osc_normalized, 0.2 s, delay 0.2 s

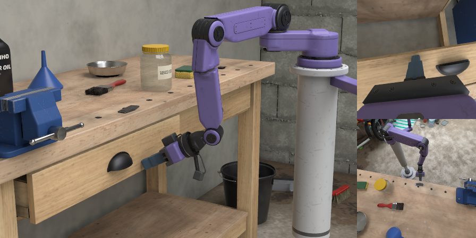R 512 6 732, 74 -48 -47, 55 84 0, 0. Camera 796 1564 1266, -23 -94 -25, -97 24 -1

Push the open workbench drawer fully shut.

[0.063, -0.064, 0.000, 0.000, 0.000, 0.000, 1.00]
